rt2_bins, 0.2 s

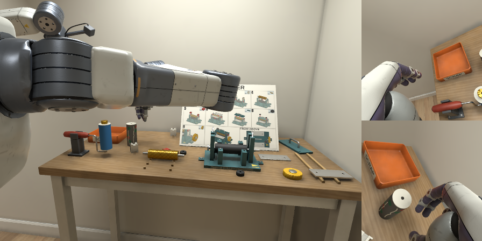R 598 -330 132, 0 0 -100, 94 33 0, 31, tips 16 24 124, 24 71 125, 6 71 125, -10 40 66, -21 39 59. L 511 -97 276, 0 0 -100, -100 0 0, 96, tips 15 12 123, 21 -106 124, 4 -106 125, -13 -107 122, -28 -104 102. Base. Camera -299 -344 335, 96 -16 -24, -16 -99 1

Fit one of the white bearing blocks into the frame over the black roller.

0 143 132 129 128 128 172 165 127 120 130 129 132 129 128 131 129 128 128 130 128 128 130 128 128 128 128 128 128 0 128 128 128 128 128 128 128 128 128 128 128 128 128 128 128 128 128 128
